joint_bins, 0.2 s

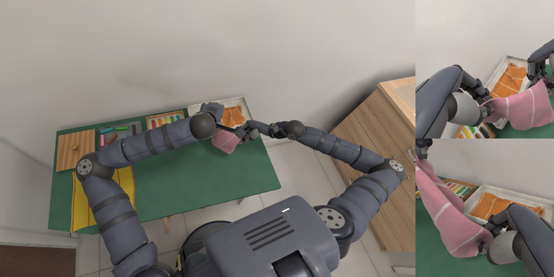R joints 57 73 -66 121 -95 36 -134, 478 -174 122, -11 64 -76, 98 18 0, 0, tips 16 45 122, 21 58 125, 4 58 124, -13 54 121, -28 57 109. L joints 94 21 -76 110 62 -78 59, 501 -63 257, 11 -9 -99, -84 52 -14, 1, tips 15 -40 124, 21 -55 126, 4 -56 126, -13 -50 122, -27 -53 110. Torso joints 590. Base. Camera 110 106 924, 45 -16 -88, -28 -96 3

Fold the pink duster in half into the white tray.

135 127 130 126 125 141 128 0 128 128 128 128 128 128 128 128 128 128 128 128 128 128 128 126 128 127 126 126 128 130 0 128 128 128 128 128 128 128 128 128 128 128 128 128 128 128 128 128 128 128
